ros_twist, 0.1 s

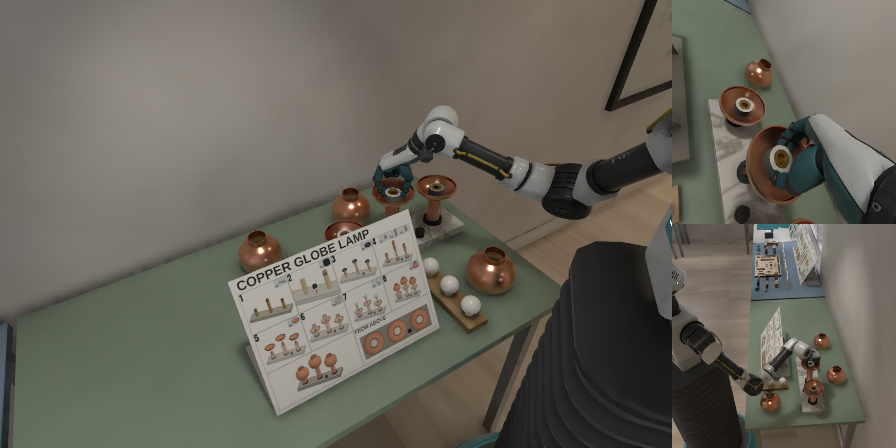R 526 -400 193, -1 0 -100, 100 7 -1, 35, tips 15 21 124, 24 71 125, 5 70 125, -10 40 61, -21 40 55. Base. Camera 314 512 857, 30 -71 -64, -94 -35 -5

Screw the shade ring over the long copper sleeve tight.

twist: {linear: {x: -0.002, y: 0.006, z: -0.001}, angular: {x: 0.01, y: -0.03, z: -2.05}}
gripper: {position: 0.020}
thumb: {thumb_x: 0.000, thumb_y: 0.000, thumb_z: 0.000}
index: {index_x: 0.000, index_y: 0.000, index_z: 0.000}
middle: {middle_x: 0.000, middle_y: 0.000, middle_z: 0.000}
ring: {ring_x: 0.000, ring_y: 0.000, ring_z: 0.000}
little: {little_x: 0.000, little_y: 0.000, little_z: 0.000}
cmd_vel: {linear: {x: 0.000, y: 0.000}, angular: {z: 0.00}}
